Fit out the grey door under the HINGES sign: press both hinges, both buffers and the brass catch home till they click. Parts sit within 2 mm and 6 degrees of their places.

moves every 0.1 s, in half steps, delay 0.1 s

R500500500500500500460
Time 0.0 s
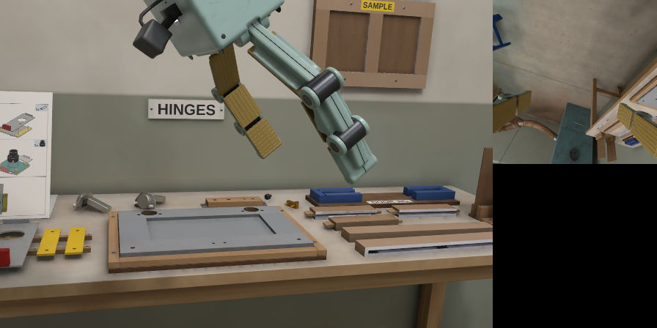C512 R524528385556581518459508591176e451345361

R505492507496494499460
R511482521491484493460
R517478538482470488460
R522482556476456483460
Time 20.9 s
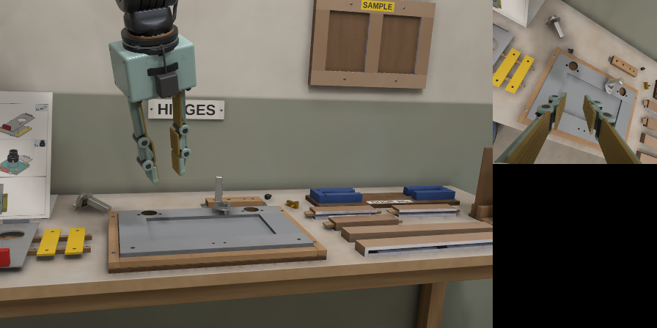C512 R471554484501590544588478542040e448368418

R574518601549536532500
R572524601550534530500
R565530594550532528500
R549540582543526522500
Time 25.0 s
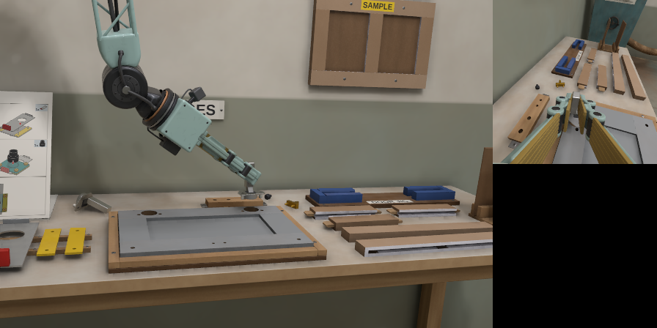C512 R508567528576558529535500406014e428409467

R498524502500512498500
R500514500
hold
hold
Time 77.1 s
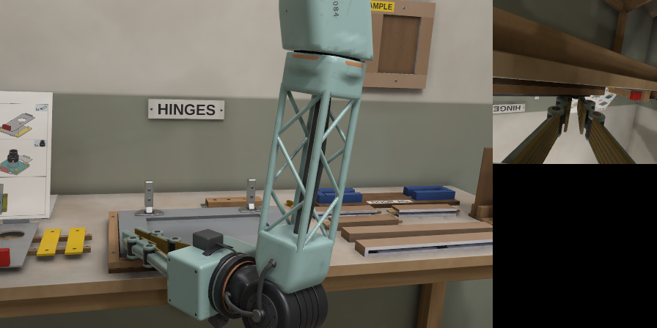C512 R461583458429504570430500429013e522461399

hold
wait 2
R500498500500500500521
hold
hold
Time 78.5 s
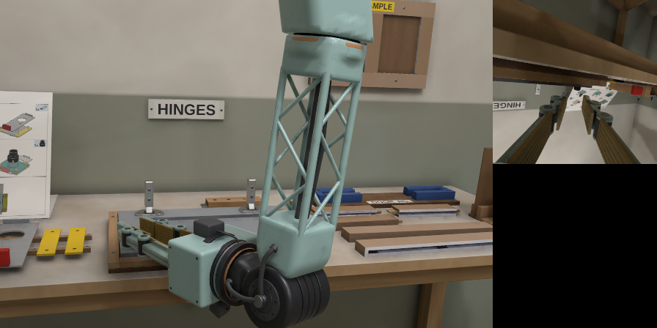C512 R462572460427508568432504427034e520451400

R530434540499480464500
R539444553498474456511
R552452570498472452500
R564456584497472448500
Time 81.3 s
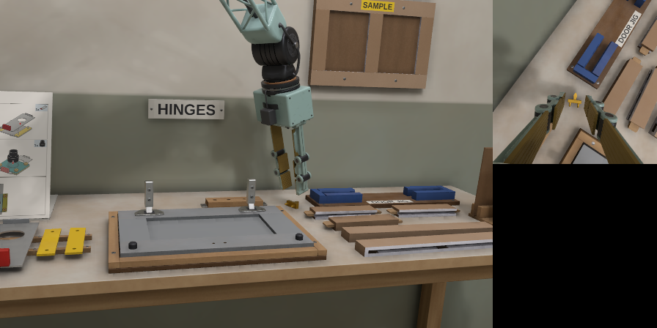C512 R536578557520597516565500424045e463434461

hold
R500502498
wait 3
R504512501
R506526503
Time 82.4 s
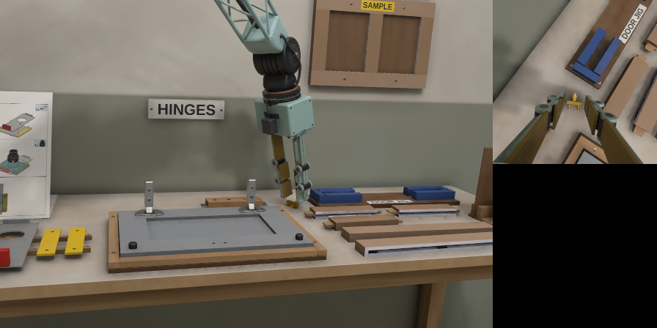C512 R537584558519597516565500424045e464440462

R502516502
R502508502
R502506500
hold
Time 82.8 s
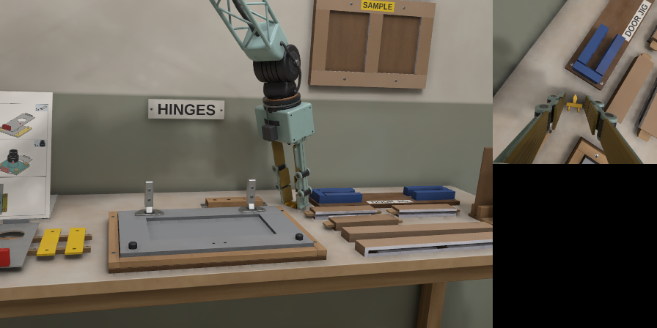C512 R538587558519597516565500424045e465442462

R500500500500500500460
R500500500500500500460
R500500500500500500460
hold
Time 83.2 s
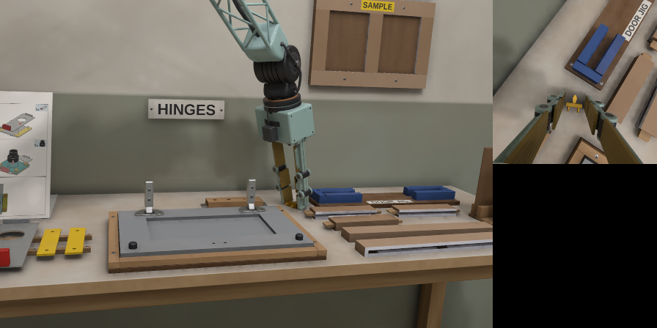C512 R538587558519597516565500424041e465442462

R500500500500500500464
hold
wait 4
R498500502
hold
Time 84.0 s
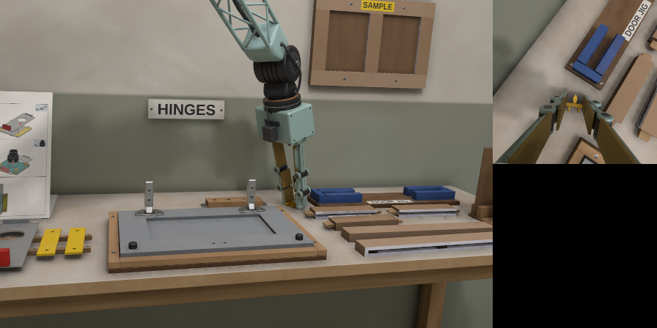C512 R538587558519597516565500424035e465442462

R500498502
hold
hold
R500486500
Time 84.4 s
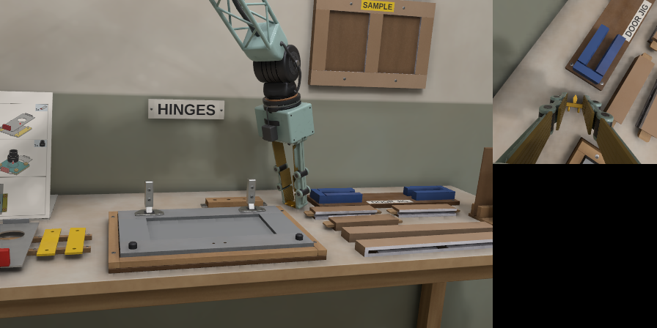C512 R538587558519597516565500424035e465442462

R500470500
R498446498500504500500
R495434493500510500500
R489420479498528500500
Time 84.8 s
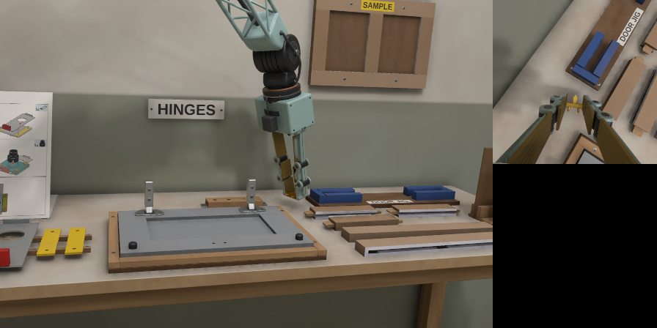C512 R537578558520596517562500422035e463434461

R479416462498548500500
R469428446496560501500
R461442433496562501500
R453456420496564503500
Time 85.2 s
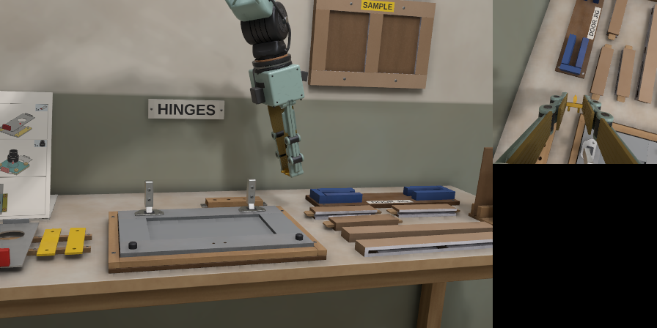C512 R531562547526596509528502404035e456416457

R448466412494566503500
R445480404494566503500
R442492401494566503500
R442506401494566503500
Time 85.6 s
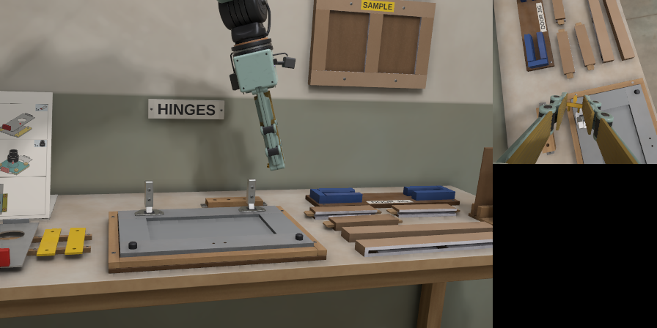C512 R520557528527596498481503402035e449402452

R443518405495568505500
R448532410495566505500
R453544418495566505500
R459560431495566505500
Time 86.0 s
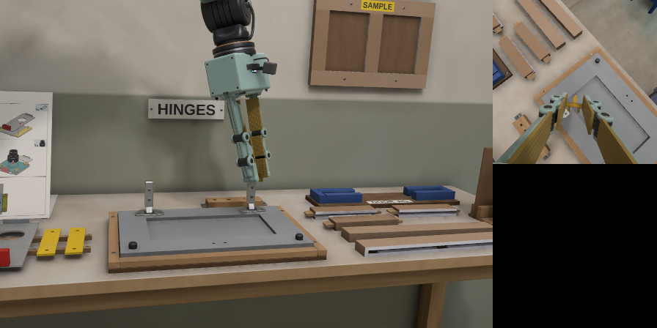C512 R509562509521597486438502422035e447398450

R466570442496562503500
R477570461496546503500
R487562478498528502500
R495548491500514502500
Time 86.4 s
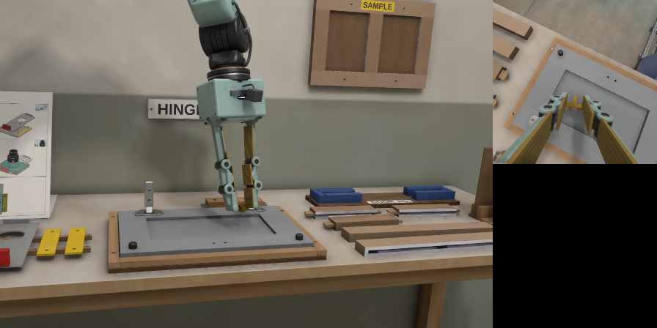C512 R504576500513597478415500447035e451406453

R499532496
R500520500
R500514500
hold
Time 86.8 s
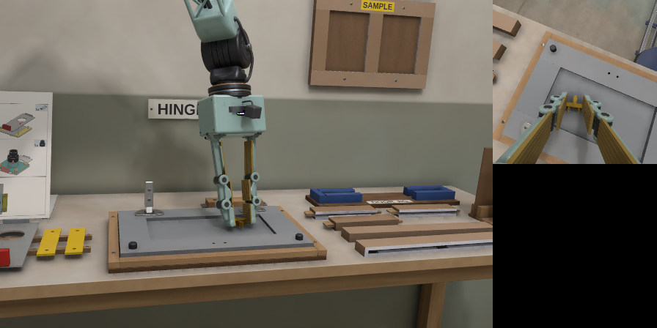C512 R504582500513597478414500449035e453409454

R500500500
hold
hold
R500500500500500500531
hold
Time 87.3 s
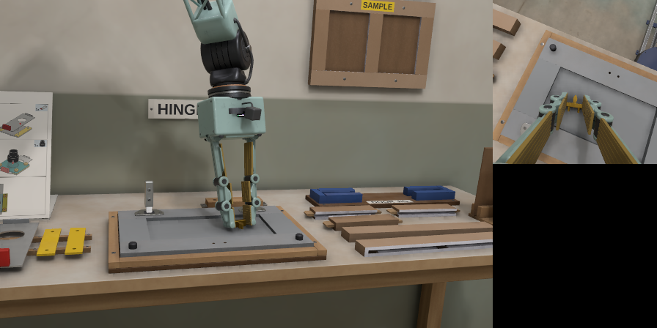C512 R504582500513597478414500449035e453409454

hold
hold
hold
hold
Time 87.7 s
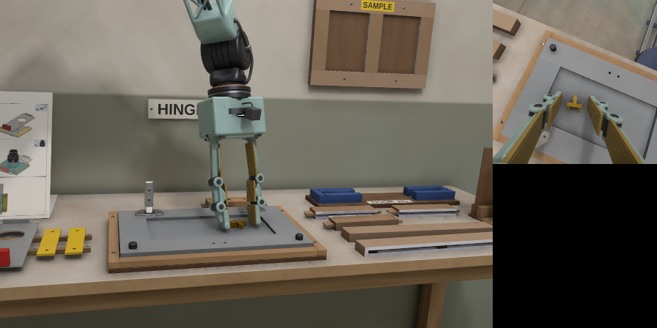C512 R504582500513597478414500449066e453409454

hold
hold
R500500500504500503500
R502498500515500508500
R504496497526500515500
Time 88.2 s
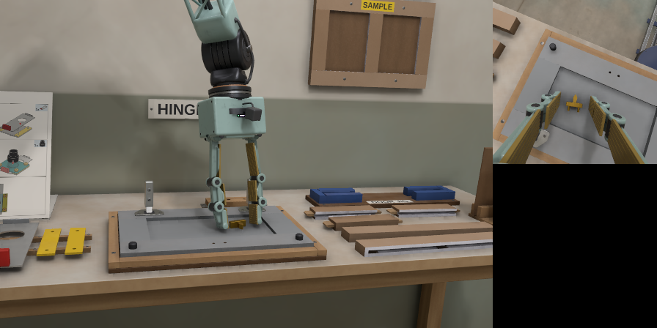C512 R504582500510598482414500449066e454408452

R503496496533500520500
R503498496535500522500
R503498496535500522500
R503496496533500520500
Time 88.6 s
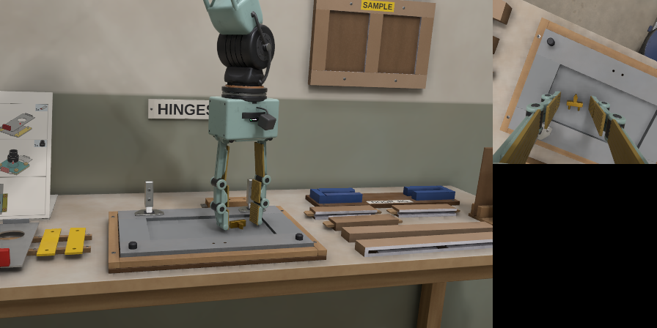C512 R504581499498600504414500449066e463401441

R505498495531502518500
R503498496529502518500
R503498496529500518500
R503500496529500518500
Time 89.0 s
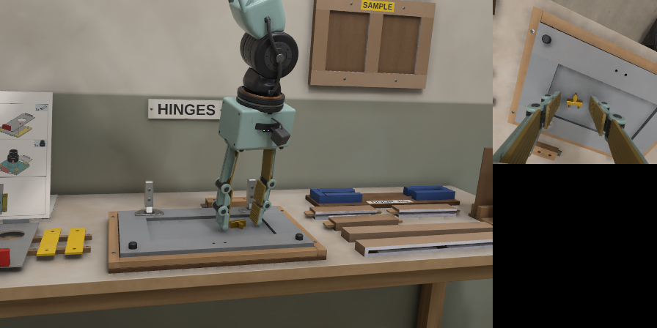C512 R505581498486596524414500449066e472400432

R503500496531500520500
R503500494537500523500
R505500493544500526500
R507500495548500528500
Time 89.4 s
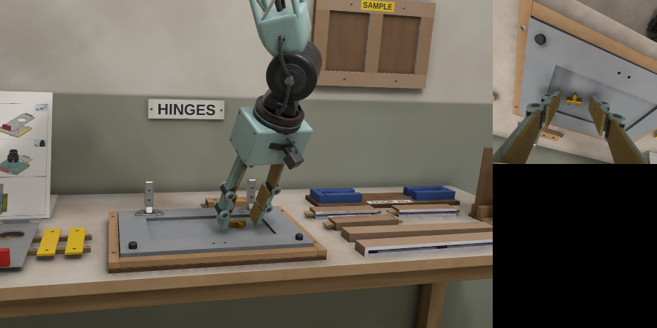C512 R506581497471582549414500449066e485405423

R507500495548500528500
R505502495544500526500
R505500495537502521500
R504500497526502515500
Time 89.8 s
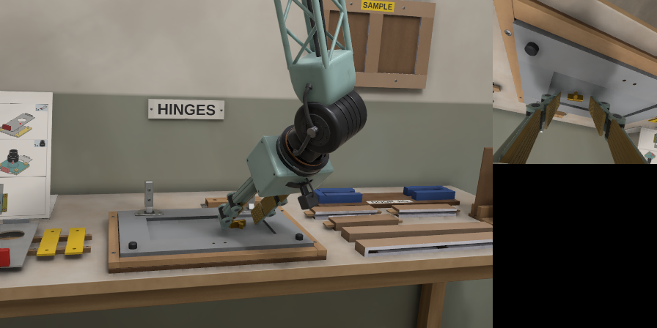C512 R507581496460563567414500449066e500419414

R502500500515500508500
R500502500
hold
hold
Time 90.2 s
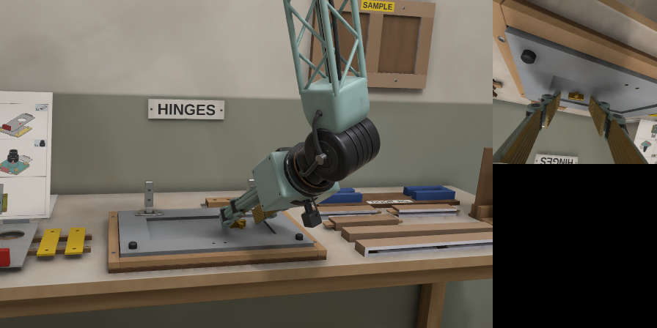C512 R507581496458557570414500449066e503424412

R498504498
R498508498500500500460
R498506498500500500460
R500504500500500500460
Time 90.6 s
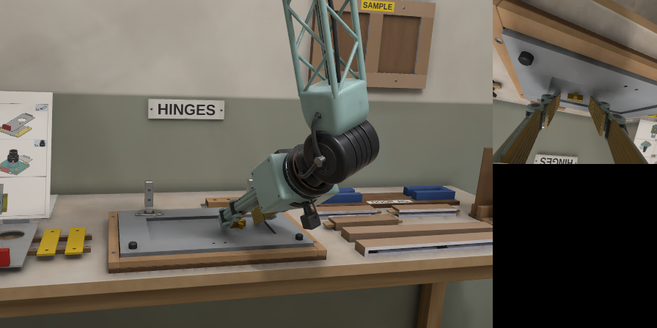C512 R506582495458557571414500449059e504424412

R500500500500500500460
R500500500500500500460
R500500500500500500465
R500498500
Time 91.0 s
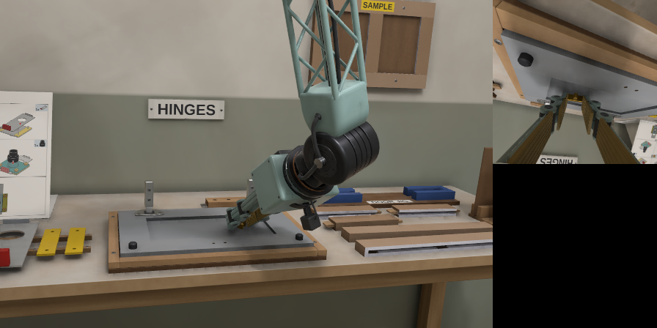C512 R506582495458557571414500449011e504424412

R500488500
R498474498501498496500
R499464496506484485500
R499464492510470472500
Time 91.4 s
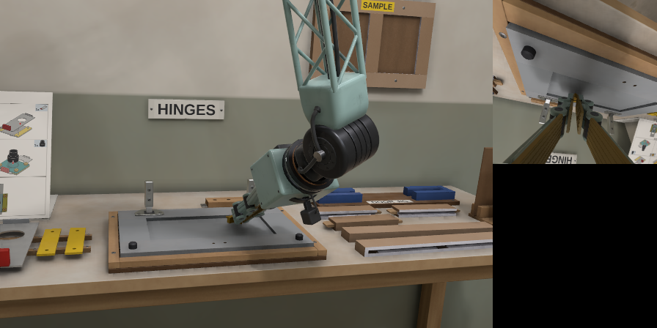C512 R506577495458558570416505446006e502420411

R496472488514460466500
R494476487517458461500
R494480485517456461500
R494482483515456462500
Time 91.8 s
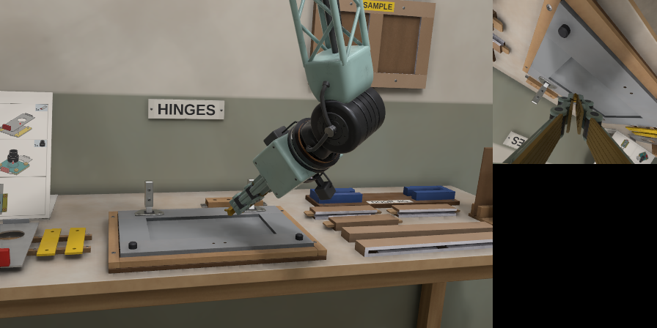C512 R505572492454562563445536425006e500414410

R493484481515458462500
R491486479515458460500
R491488477515456460500
R493488477515456460500
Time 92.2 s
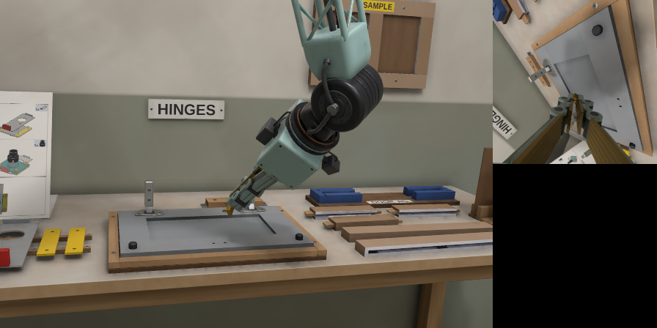C512 R504569488455568558479555419006e496407409

R493490475515456460500
R491492475515456460500
R490492473515458460500
R488496473513456462500
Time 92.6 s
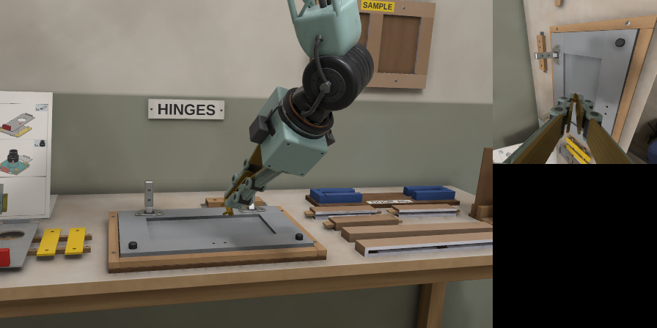C512 R502567482459574553522565427006e491400408

R490496473515456460500
R491498475515456460500
R491500475515458460500
R493502475513458460500
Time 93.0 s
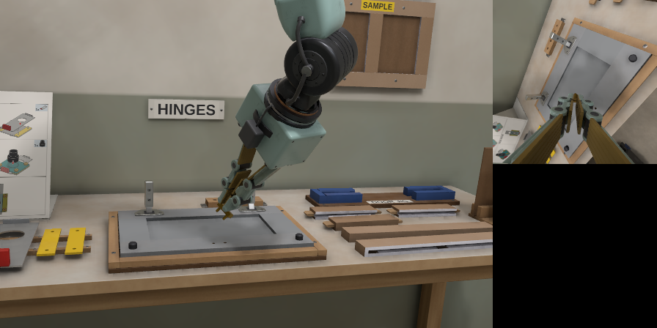C512 R500567477465579550561560448006e487393406

R491504477513458462500
R491504479513458462500
R491506481513460464500
R493508481514462466500
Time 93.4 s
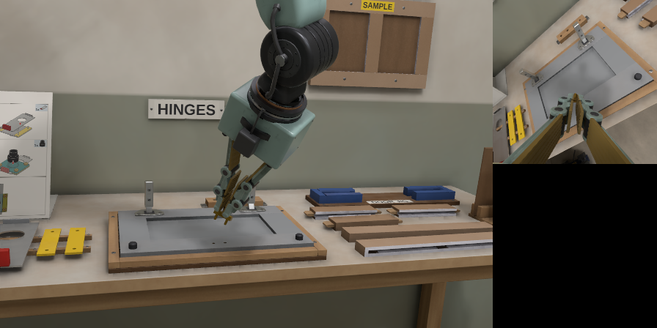C512 R499568472473582550588543477006e484389405

R496510482512464466500
R496510486512464468500
R494510489512466468500
R494512489512468470500
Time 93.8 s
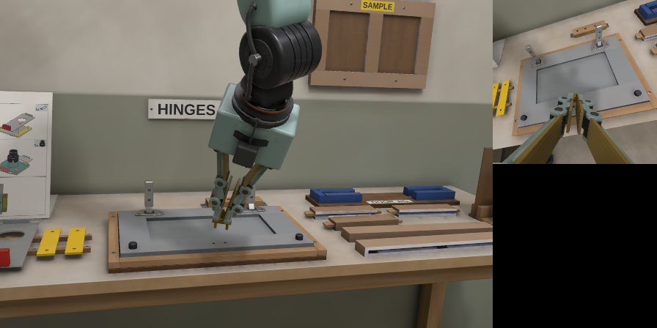C512 R498570469479583552598521505006e484388405

R497514490512470470500
R499520492510472472500
R499524494508480481500
R497524496503490492500
